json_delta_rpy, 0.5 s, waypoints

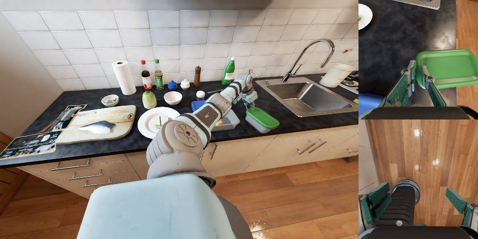R 553 -212 101, 0 0 -100, 0 -100 0, 120. L 549 585 85, 58 5 -81, 19 -98 8, 11. Camera 32 81 547, 10 70 -71, 99 -14 0

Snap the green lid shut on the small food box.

{"left": {"position": {"x": -0.3, "y": 0.4, "z": -0.6}, "rotation": {"roll": 0.0, "pitch": -0.1, "yaw": 0.0}, "grip": 0.18}}
